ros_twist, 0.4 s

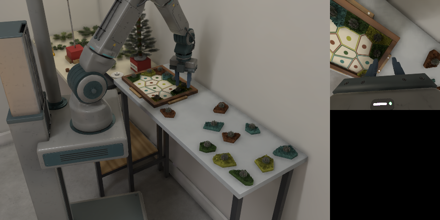R 462 231 848, 0 0 -100, 84 -54 0, 40. Camera 95 -1091 1621, 17 81 -55, 98 -21 -1

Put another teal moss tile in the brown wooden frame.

twist: {linear: {x: 0.134, y: -0.236, z: 0.004}, angular: {x: 0.00, y: 0.00, z: 0.00}}
gripper: {position: 0.040}
